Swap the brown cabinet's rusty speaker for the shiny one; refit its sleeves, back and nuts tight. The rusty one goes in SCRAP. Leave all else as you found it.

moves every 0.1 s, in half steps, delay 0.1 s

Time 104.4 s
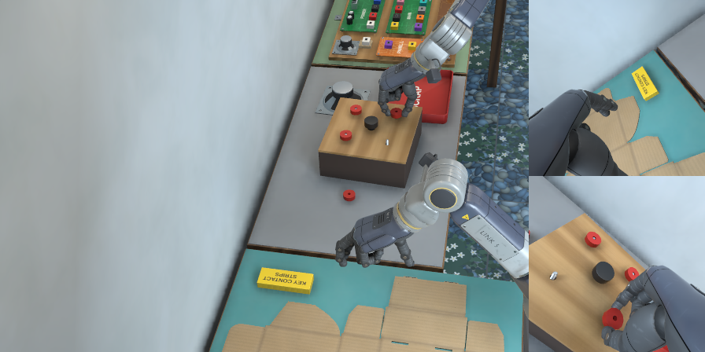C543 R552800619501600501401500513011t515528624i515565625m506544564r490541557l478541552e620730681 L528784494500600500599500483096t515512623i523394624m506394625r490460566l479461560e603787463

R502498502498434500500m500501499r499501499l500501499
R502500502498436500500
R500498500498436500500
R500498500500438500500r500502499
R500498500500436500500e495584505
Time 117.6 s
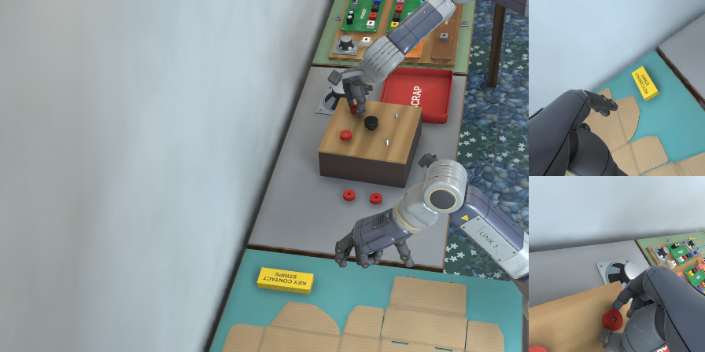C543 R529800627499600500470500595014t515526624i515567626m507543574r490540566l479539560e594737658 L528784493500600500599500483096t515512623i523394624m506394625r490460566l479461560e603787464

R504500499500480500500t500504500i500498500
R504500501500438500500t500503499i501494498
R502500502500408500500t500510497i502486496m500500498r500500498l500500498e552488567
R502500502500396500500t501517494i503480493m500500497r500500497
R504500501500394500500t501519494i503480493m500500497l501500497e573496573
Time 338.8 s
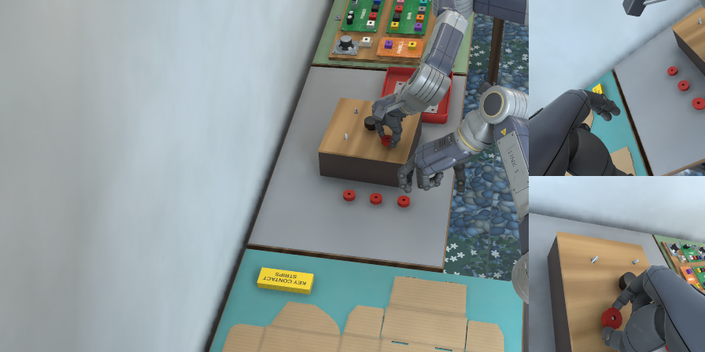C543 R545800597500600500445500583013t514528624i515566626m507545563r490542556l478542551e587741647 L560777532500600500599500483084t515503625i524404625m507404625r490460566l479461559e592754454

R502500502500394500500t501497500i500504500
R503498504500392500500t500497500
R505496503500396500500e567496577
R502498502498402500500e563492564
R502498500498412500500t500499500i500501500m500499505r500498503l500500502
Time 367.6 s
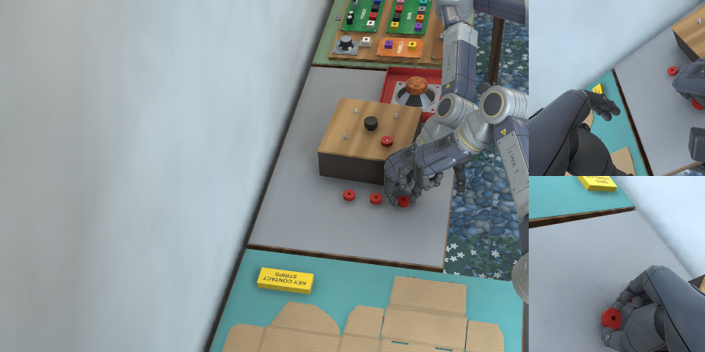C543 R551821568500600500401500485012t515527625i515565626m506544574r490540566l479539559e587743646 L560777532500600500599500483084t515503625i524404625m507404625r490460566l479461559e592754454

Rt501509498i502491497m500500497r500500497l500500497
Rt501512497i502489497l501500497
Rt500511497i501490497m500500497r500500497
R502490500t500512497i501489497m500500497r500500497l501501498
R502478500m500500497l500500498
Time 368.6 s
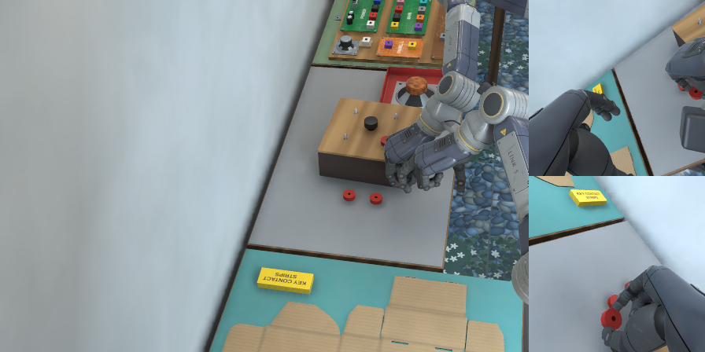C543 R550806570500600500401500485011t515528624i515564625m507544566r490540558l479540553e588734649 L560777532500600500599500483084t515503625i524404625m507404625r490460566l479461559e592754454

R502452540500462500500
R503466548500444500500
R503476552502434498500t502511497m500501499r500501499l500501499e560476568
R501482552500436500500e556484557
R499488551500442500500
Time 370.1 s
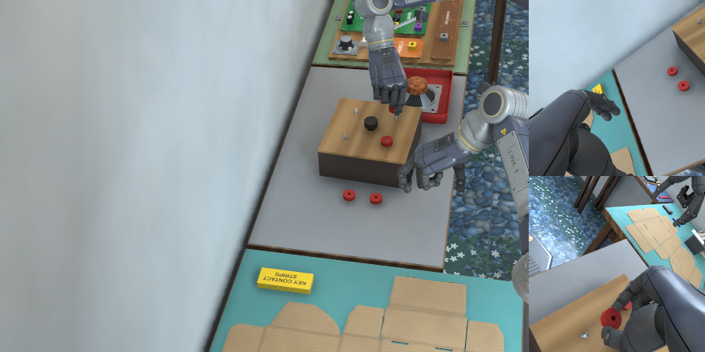C543 R551791615500600499522499402011t515528624i515564625m507545563r490543556l478542551e610747675 L560777532500600500599500483084t515503625i524404625m507404625r490460566l479461559e593754454

R502496518502478502500e489484491
R503498510502490500500e493488495
hold
R502498500
hold
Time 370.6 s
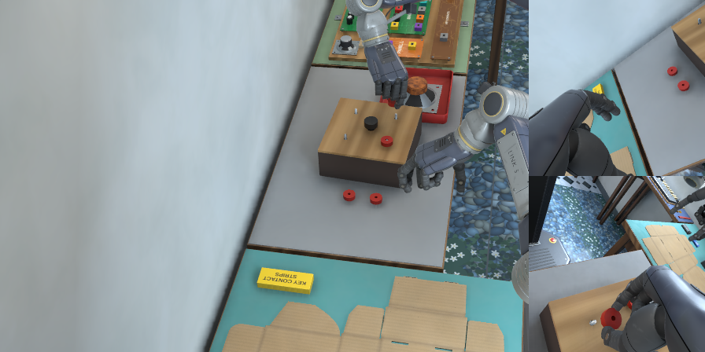C543 R551790619500600500537500407011t515528624i515564625m507545563r490543556l478542551e607745673 L560777532500600500599500483084t515503625i524404625m507404625r490460566l479461559e592754454

hold
hold
R502500498
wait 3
R504504501
R506512503
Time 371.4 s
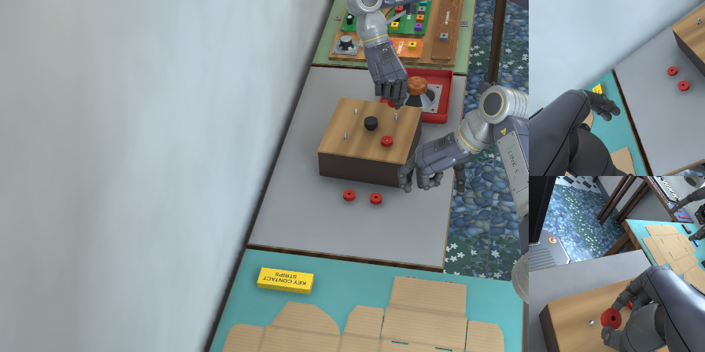C543 R551791618500600500536500407011t515528624i515564625m507545563r490543556l478542551e607744673 L560777532500600500599500483084t515503625i524404625m507404625r490460566l479461559e592754454

R508520503
R510524503
R508520503t500511497
R504514501
hold
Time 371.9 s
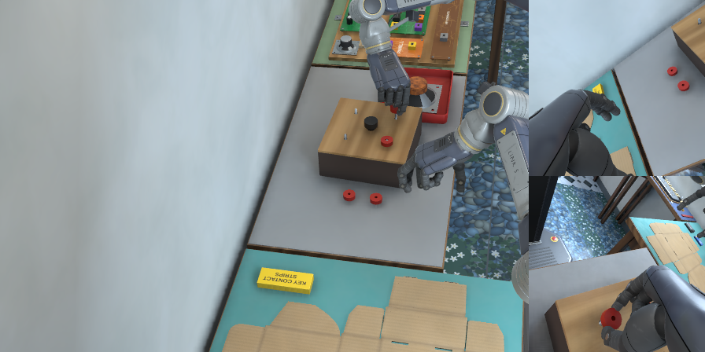C543 R552796619500600500536500407011t515528624i515564625m507545563r490543556l478542551e608748674 L560777532500600500599500483084t515503625i524404625m507404625r490460566l479461559e592754454

hold
hold
R502504500
R502508500
R502510500
R502510502
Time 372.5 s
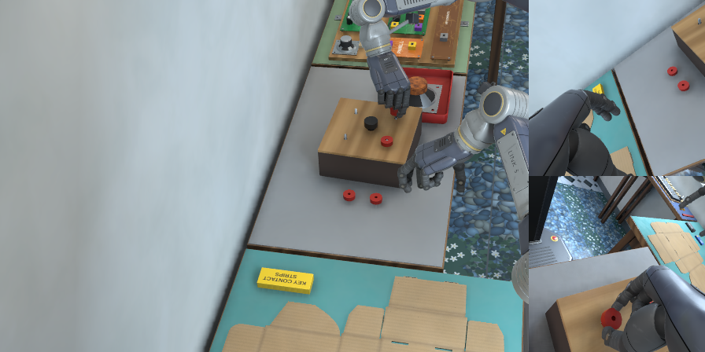C543 R552798619500600500536500407011t515528624i515564625m507545563r490543556l478542551e608749674 L560777532500600500599500483084t515503625i524404625m507404625r490460566l479461559e592754454

hold
R502500500
hold
hold
R500504500t501513497i502487496
R500506500498502500500i502486496
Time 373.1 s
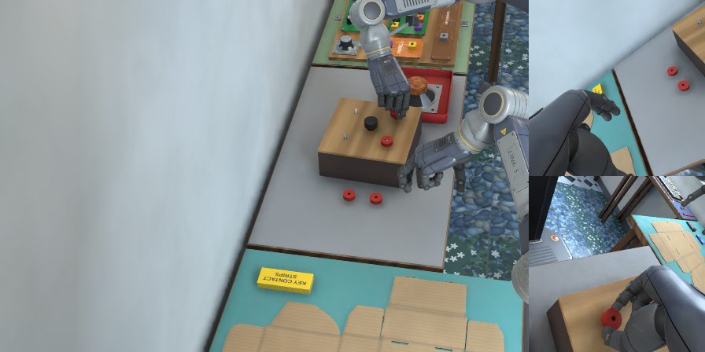C543 R552799619500600500536500407011t515528624i515564625m507545563r490543556l478542551e608750674 L560777532500600500599500483084t515503625i524404625m507404625r490460566l479461559e592754454

R502504500498516500500t501514497e514500510
R502502500500534500500t501514496
R500502500502566500500
R500502500500594500500e573500546
R502502502500604500500
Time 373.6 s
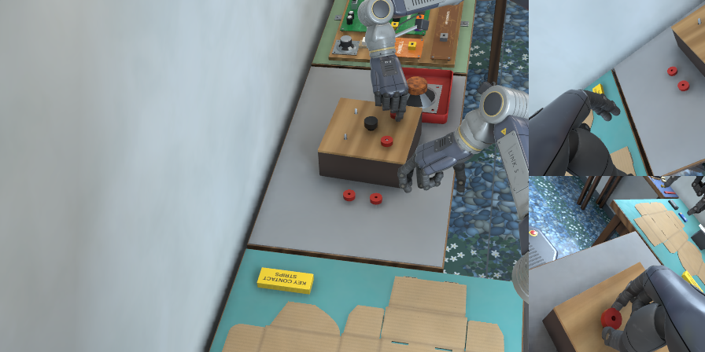C543 R552800619500600500508500400011t515528624i515564625m507545563r490543556l478542551e615751678 L560777532500600500599500483084t515503625i524404625m507404625r490460566l479461559e592754454

R502500500500602500500e568456537
R502500500498588502500e546436524
R502502500498572502500
R502502500500566500500
R502502500500564498500e495448495
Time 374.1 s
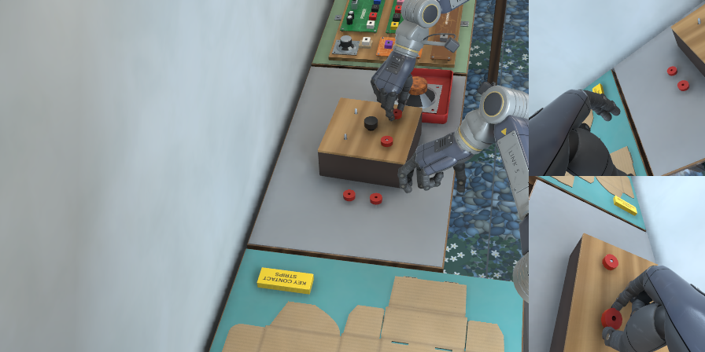C543 R552800619500600500429499429011t514528624i515564625m507545563r490543556l478542551e630738687 L560777532500600500599500483084t515503625i524404625m507404625r490460566l479461559e593754454

R502502500500564498500e489476493
R502502500500564500500
R502502500500566500500
R502502500502576500500t504514497
R502500500502586500500e431510465
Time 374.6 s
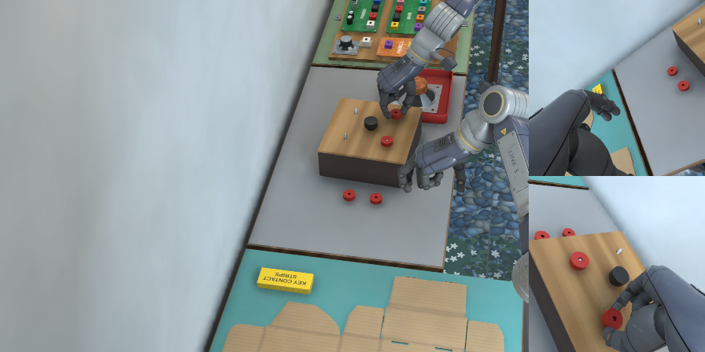C543 R552800619500600499401500483011t513528624i515564625m507545563r490543556l478542551e627731685 L560777532500600500599500483084t515503625i524404625m507404625r490460566l479461559e592754454

R502500500500596500500
R502502498500604498500e404516437
R500502498502610498500
R502500498502610498500e412514417
R504500497502592498500e436490430
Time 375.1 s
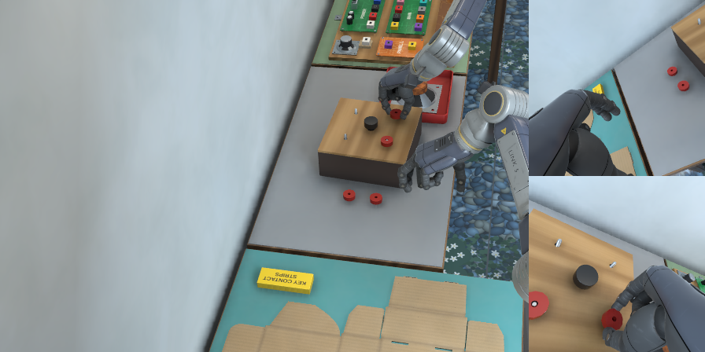C543 R552800619499600498428501569011t513528624i515564625m507545563r490543556l478542551e605735671 L560777532500600500599500483084t515503625i524404625m507404625r490460566l479461559e592754454

R502500498502568498500t505512497i502489497e455472442
R502500498502530498500t502505499i501495499
R502500498502490500500t500499500i500500499e499486496
R502500500500448500500t500498500i500501500
R502500500500412498500t500497500i500502500e550476552
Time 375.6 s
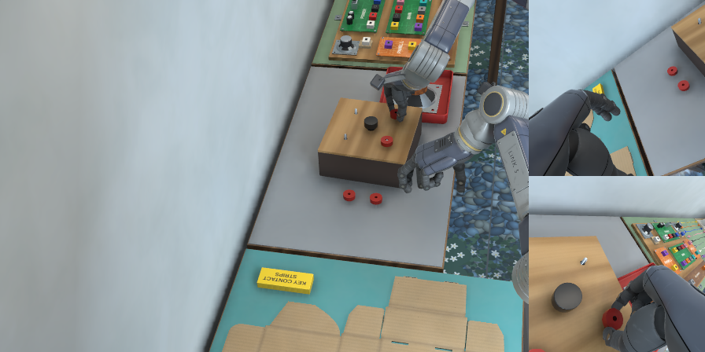C543 R552800619499600500465500594012t513528624i515566625m507545563r490543556l478542551e596731661 L560777532500600500599500483084t515503625i524404625m507404625r490460566l479461559e592754454

R502500500500396500500t500496500i500503500
R504500499500394500500t500495500i500505500m500499504r500499502l500499501e582482569
R504498501500400500500t501496500i500504500m500498507r500498506l501498505
R502498502500408502500t501498500m500498507r500499504l500499504
R502498500498416502500t501500500m500500506r501497504l501498504e571520545
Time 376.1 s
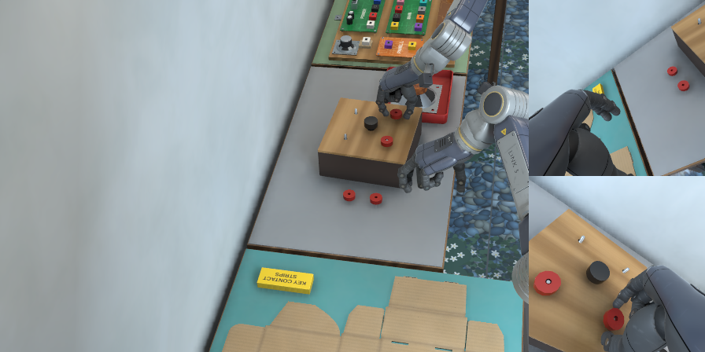C543 R552800619501600500404501529020t513522624i515571626m507544567r490542558l478541553e615726677 L560777532500600500599500483084t515503625i524404625m507404625r490460566l479461559e592754454

R502498500498428500500m499500504r500498504l501498503
R500498502500436500500l501499503
R500500502500438500500m500500502r500500502
R500498500498440502500t501500500r500500502l500500502
R500498500498440502500e512556512
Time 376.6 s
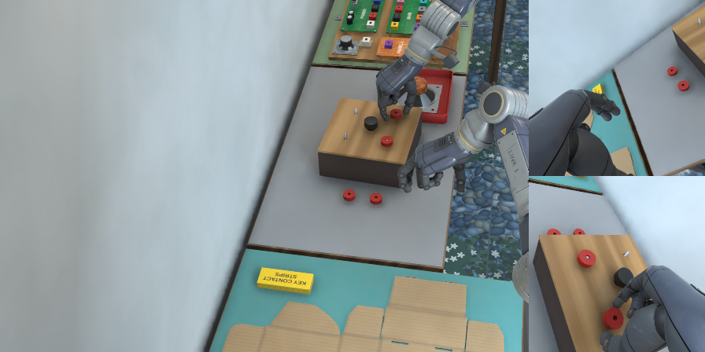C543 R552801619501600500408501461021t514522624i515572626m506543573r490540564l479539558e628727685 L560777532500600500599500483084t515503625i524404625m507404625r490460566l479461559e593754454

R500498500500440500500r500501501e501590508
R502498500500436500500r500501501e496610501
R502500500500422502500e478608485
R502502500502408502500
R502500500502398500500
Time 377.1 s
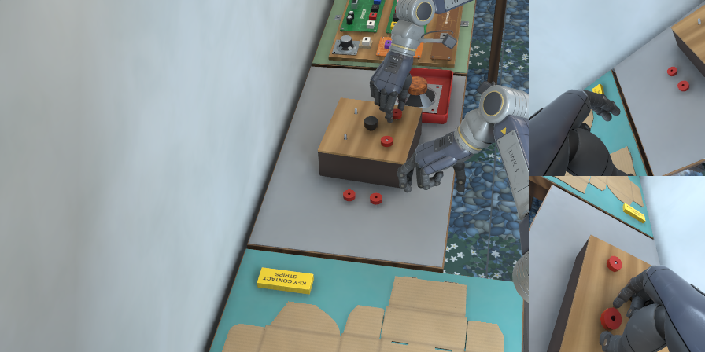C543 R552800619500600499449499414021t515522624i515572626m507543574r490540566l478539559e628750685 L560777532500600500599500483084t515503625i524404625m507404625r490460566l479461559e593754454

R502498498500394500500t500502500i500497500e419504453
R502498498500410502500t500505500i500495500
R502498500500434502500i500495500
R504500501502474500500t500504500i500494500
R502500502502516500500t500504500e509492509
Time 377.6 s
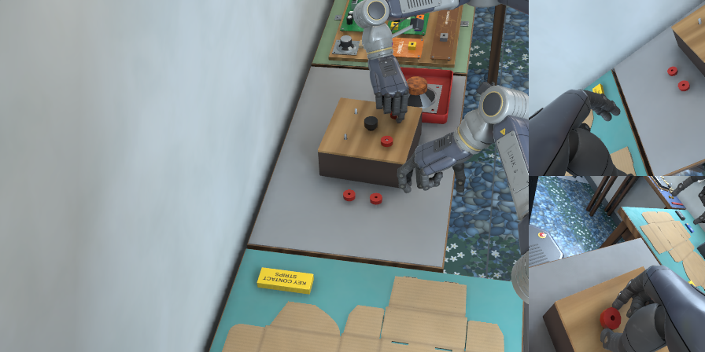C543 R552800619500600499531499405015t515526624i515568626m507543574r490540566l478539559e610754674 L560777532500600500599500483084t515503625i524404625m507404625r490460566l479461559e592754454

R502500502502558500500t500502499i500497499
R502500502500590500500t501507498i501493497m500500498r500500498l501501499
R502498502500604500500t502512497i502488496m500500497r500500497l501500497e579500545
R502498500500604500500t503513497i502487496m500500497r500500497l501500497e570468541
R502498500500594502500m500500497r500500497l501500497e551448529
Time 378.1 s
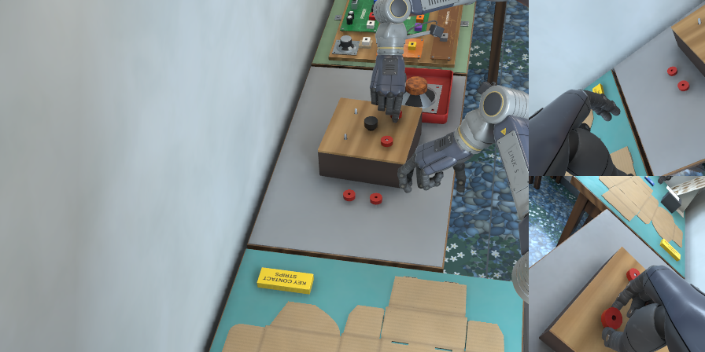C543 R552800619501600500473500404011t514528624i516565625m507543572r490540564l479539558e623754682 L560777532500600500599500483084t515503625i524404625m507404625r490460566l479461559e593754454

R504498499500582502500m500500497r500500497
R504498497498574500500m500500497r500500497l500500498e519472509
R504498497498572500500m500500497r500500497l500500498e504492501
R504498497500572500500
R504498497502572500500m500500497r500501497l500501498
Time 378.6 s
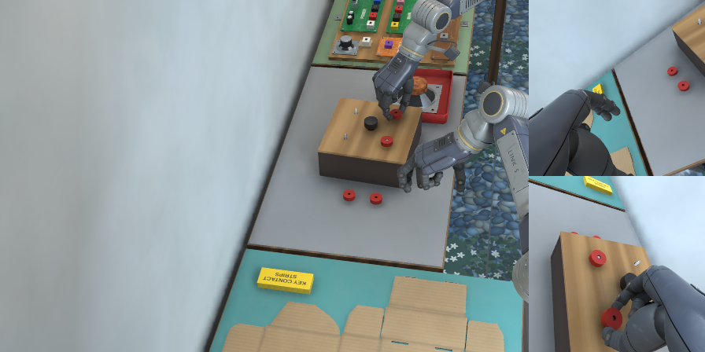C543 R552801620501600499413500451011t514528624i516564625m507543568r490540560l479539554e631744687 L560777532500600500599500483084t515503625i524404625m507404625r490460566l479461559e593754454

R503498495502578500500
R501498496500586502500e440502474
R502498498500592502500m500501498r499501499l500501499
R501496496502600500500e405510443
R499498496502608500500e399514427
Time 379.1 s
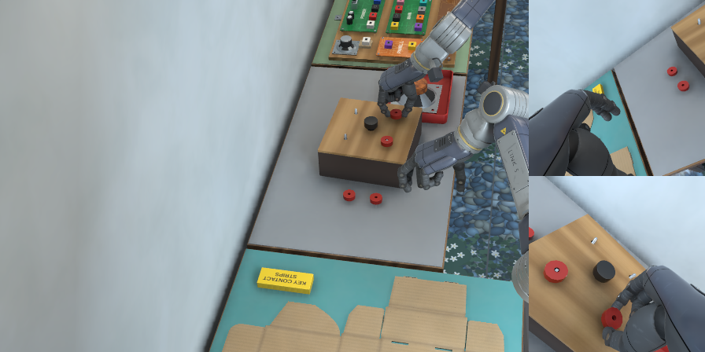C543 R552801620500600499404500527011t514528624i516565625m507544564r490541557l479540552e619744681 L560777532500600500599500483084t515503625i524404625m507404625r490460566l479461559e592754454

R499498496502610500500t504512497m500501499r500501499l500501499e406502420
R501496496502600500500e421468424
R501496496502578500500e445454439
R499496496502554500500e466464458
R500496498500526500500
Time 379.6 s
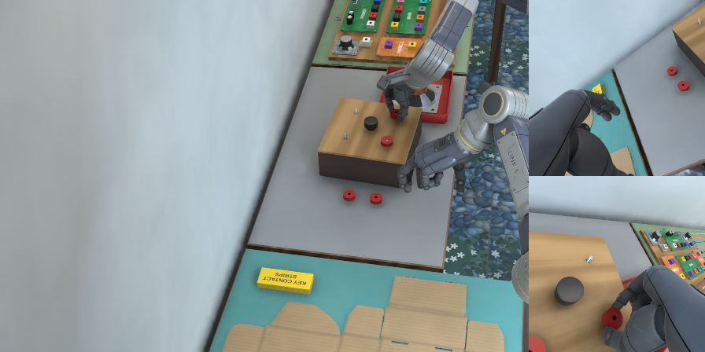C543 R552801620500600499464501593011t514529624i515565625m507545563r490542556l478542551e597740663 L560777532500600500599500483084t515503625i524404625m507404625r490460566l479461559e592754454

hold
hold
R502498500
hold
hold
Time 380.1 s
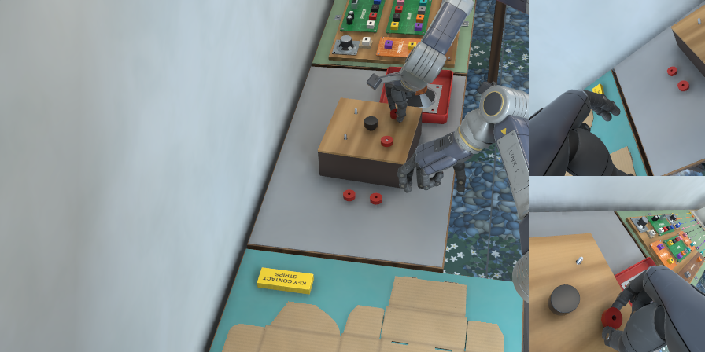C543 R553801620500600499474501597011t515528624i515565625m507545563r490542556l478542551e596739661 L560777532500600500599500483084t515503625i524404625m507404625r490460566l479461559e593754454

hold
R502498500
hold
hold
hold
R500498498500486500500t503510497i501490497e502472500
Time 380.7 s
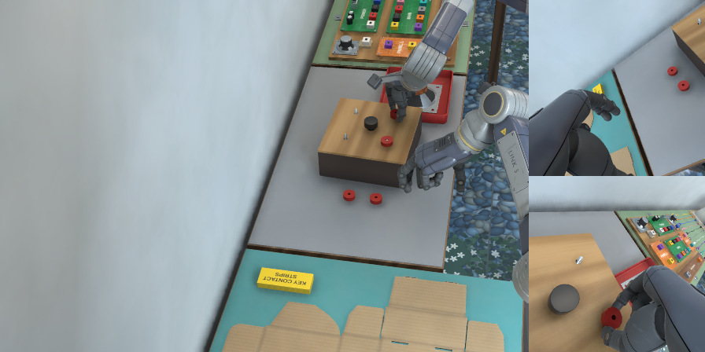C543 R553801620500600499474501597011t515528624i516565625m507545563r490542556l478542551e596739661 L560777532500600500599500483084t515503625i524404625m507404625r490460566l479461559e593754454

R497496496500464500500t501504499i500496499e512458510
R497496496500434500500t500499500i500501500
R498498498500406502500t500497500i501501500
R500498500500394502500t500496500i501502500
R504498501500392500500t499496500i500503500e589488572
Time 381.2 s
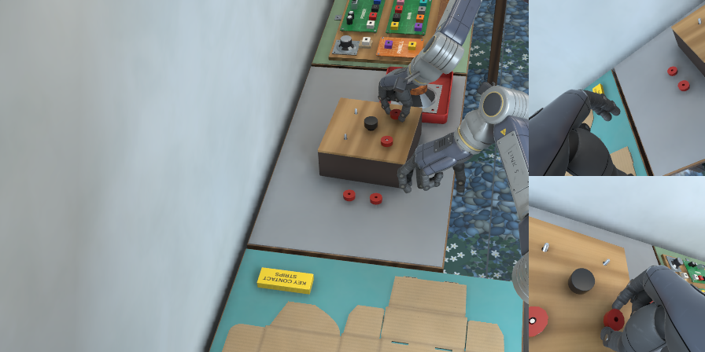C543 R552800619500600500425500566015t516526624i515567625m507545563r490542556l478542551e603732669 L560777532500600500599500483084t515503625i524404625m507404625r490460566l479461559e593754454

R504498501500398500500i500502500
R504498501498404500500i500502500m500499504r500498502l500499501e584490549
R504500499498416500500t500499500m500499506r500498506l501498505
R502500502498430502500i500502500m500500506r500499506l500499504e545488518
R500500502498436500500m499500506l501498504
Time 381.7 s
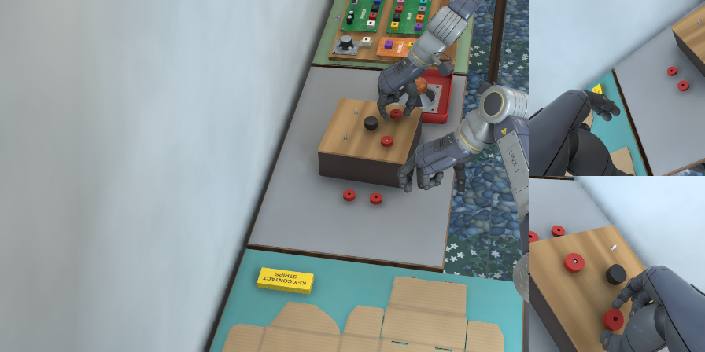C543 R552800619501600500402501482019t515523624i516570625m507544567r490540560l478540554e624729683 L560777532500600500599500483084t515503625i524404625m507404625r490460566l479461559e593754454

R500498502500438500500m499499505r500500502l501498503
R500496502500440502500m500499504r500500502l501499503
R500498500500438502500m500500502r500500502e506582511
R502500500500436500500r500500502e501612506
R502500500500426500500m500500501r500500502l500500501e480620487
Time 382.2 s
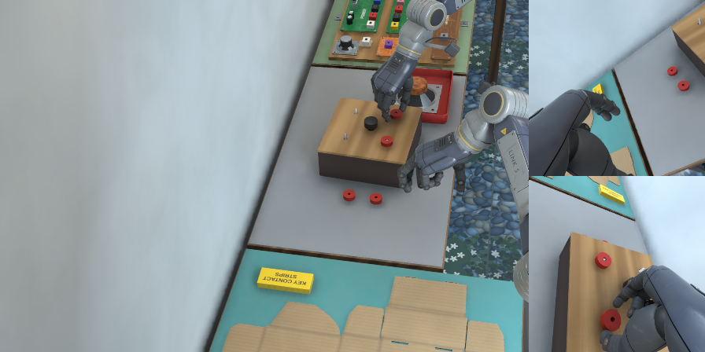C543 R552800619500600500428500431020t515523624i516572625m506543574r490540564l479539558e630736686 L560777532500600500599500483084t515503625i524404625m507404625r490460566l479461559e593754454

R502500500500412500500l500500501e458596472
R502500500500400500500
R502500500500394502500
R504498497500404502500t500504500i500496500e423488454
R504498497502426500500
